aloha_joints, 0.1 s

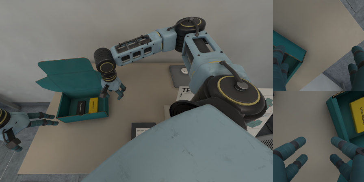R joints 86 48 -98 118 82 -81 35, 405 -144 124, 1 1 -100, 81 58 1, 42, tips 19 -30 131, 19 29 131, -19 29 131, -19 -29 131. L joints 91 55 -95 116 89 -86 -25, 426 194 169, -1 0 -100, -8 100 0, 112, tips 19 66 131, 19 -66 131, -19 -66 131, -19 66 131. Torso joints 721. Base. Head -40 57. Camera 108 -44 607, 41 -34 -84, -64 -77 0
[1.590, 0.959, -1.651, 2.016, 1.555, -1.509, -0.433, 1.00, 0.019, 0.066, 0.131, 0.019, -0.066, 0.131, -0.019, -0.066, 0.131, -0.019, 0.066, 0.131, 1.502, 0.837, -1.704, 2.060, 1.434, -1.416, 0.617, 0.38, 0.019, -0.030, 0.131, 0.019, 0.029, 0.131, -0.019, 0.029, 0.131, -0.019, -0.029, 0.131, 0.721, 0.000, 0.000, 0.000, -0.693, 1.000]

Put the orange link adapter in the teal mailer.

[1.597, 0.959, -1.647, 2.017, 1.562, -1.518, -0.432, 1.00, 0.019, 0.067, 0.131, 0.019, -0.066, 0.131, -0.019, -0.066, 0.130, -0.019, 0.066, 0.131, 1.538, 1.108, -1.758, 2.208, 1.427, -1.399, 0.713, 0.41, 0.019, -0.031, 0.132, 0.019, 0.031, 0.132, -0.019, 0.031, 0.132, -0.019, -0.031, 0.131, 0.717, 0.000, 0.000, 0.000, -0.690, 1.001]
